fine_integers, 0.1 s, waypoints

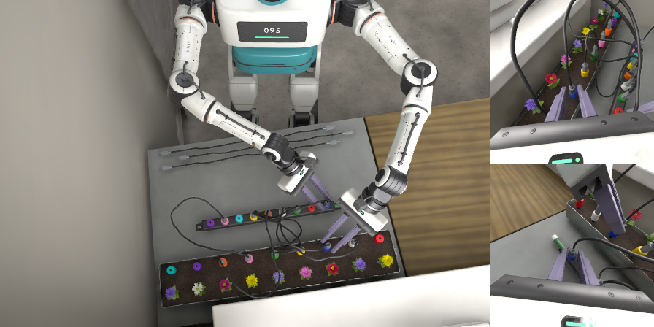R 604 172 864, 39 59 -71, 83 -56 0, 27. L 735 184 906, 51 -49 -70, -69 -72 0, 27. Base. Camera 919 28 2081, -33 -8 -94, -5 100 -6
60373,17194,86370,-23049,-12297,-9519,2712,73531,18398,90635,24683,-9976,10293,2713,0,0,0

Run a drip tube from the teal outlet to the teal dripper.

59979,16495,89278,-23020,-12362,-9428,2712,72039,19733,92519,24693,-10040,10177,2713,8,1,-5
